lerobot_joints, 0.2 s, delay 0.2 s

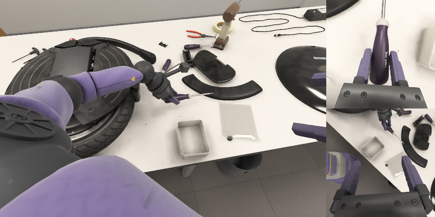R joints 62 47 -29 129 -81 82 -27, 304 -49 378, 16 73 -66, 96 5 28, 68. L joints 34 49 -47 77 -101 44 -39, 419 216 65, 41 -41 -82, -71 -71 0, 30. Torso joints 402. Camera 95 41 551, 44 32 -84, 58 -82 0
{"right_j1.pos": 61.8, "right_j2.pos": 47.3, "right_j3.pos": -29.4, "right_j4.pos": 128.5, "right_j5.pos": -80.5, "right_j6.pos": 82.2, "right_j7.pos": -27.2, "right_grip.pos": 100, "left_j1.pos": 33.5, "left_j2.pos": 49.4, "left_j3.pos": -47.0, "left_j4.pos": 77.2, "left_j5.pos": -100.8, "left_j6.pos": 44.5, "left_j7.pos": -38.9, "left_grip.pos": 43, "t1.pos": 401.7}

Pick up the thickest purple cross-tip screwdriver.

{"right_j1.pos": 60.5, "right_j2.pos": 48.0, "right_j3.pos": -30.7, "right_j4.pos": 128.3, "right_j5.pos": -81.2, "right_j6.pos": 80.7, "right_j7.pos": -28.4, "right_grip.pos": 100, "left_j1.pos": 34.0, "left_j2.pos": 48.4, "left_j3.pos": -48.7, "left_j4.pos": 74.7, "left_j5.pos": -99.5, "left_j6.pos": 43.2, "left_j7.pos": -40.6, "left_grip.pos": 0, "t1.pos": 420.6}
